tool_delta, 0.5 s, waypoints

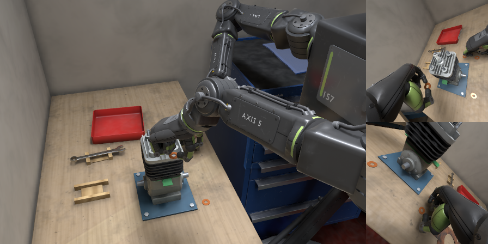R 12 685 812, 0 100 0, -91 0 -41, 18, tips 17 24 106, 17 70 108, 6 44 74, -10 40 66, -22 39 60. L -24 490 559, 0 100 0, 87 0 -50, 7, tips 18 -31 106, 18 -62 108, 6 -45 65, -10 -41 58, -22 -41 52. Base. Camera 706, 0 57 82, 100 0 0

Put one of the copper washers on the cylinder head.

R500500500500500500501t500500500i499500499m499500500r500500501l500500500 L524428502500500501496t499499499i500505497m500500500r499499499l500500500 B500500500
